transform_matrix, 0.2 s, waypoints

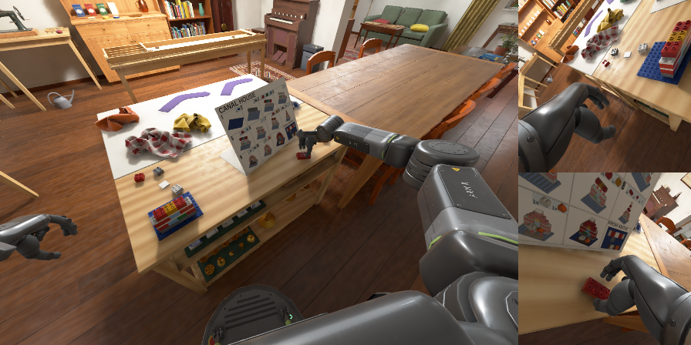R 640 -377 41, 0 0 -100, 100 -7 0, 45, tips 15 17 124, 23 77 125, 6 77 125, -10 40 66, -21 39 60. L 361 430 131, 0 0 -100, -100 9 0, 42, tips 15 -18 124, 24 -75 125, 7 -75 126, -10 -41 66, -21 -39 60. Base. Head -13 46. Camera 94 -18 587, 64 -16 -75, -23 -97 1
right matrix: 0.072 0.997 -0.002 0.640 0.997 -0.072 0.001 -0.377 0.001 -0.002 -1.000 0.041; gripper: 0.045; thumb: 0.015 0.017 0.124; index: 0.023 0.077 0.125; middle: 0.006 0.077 0.125; ring: -0.010 0.040 0.066; little: -0.021 0.039 0.060
left matrix: -0.094 -0.996 -0.001 0.361 -0.996 0.094 -0.003 0.430 0.003 0.000 -1.000 0.131; gripper: 0.042; thumb: 0.015 -0.018 0.124; index: 0.024 -0.075 0.125; middle: 0.007 -0.075 0.126; ring: -0.010 -0.041 0.066; little: -0.021 -0.039 0.060
base: 0.000 0.000 0.000
head: -0.234 0.803

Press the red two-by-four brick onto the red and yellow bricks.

right matrix: 0.072 0.997 -0.002 0.641 0.997 -0.072 0.000 -0.378 0.000 -0.002 -1.000 0.026; gripper: 0.037; thumb: 0.015 0.021 0.124; index: 0.023 0.072 0.125; middle: 0.006 0.072 0.125; little: -0.021 0.039 0.059
left matrix: -0.094 -0.996 -0.001 0.361 -0.996 0.094 -0.003 0.430 0.004 0.001 -1.000 0.131; little: -0.021 -0.039 0.059
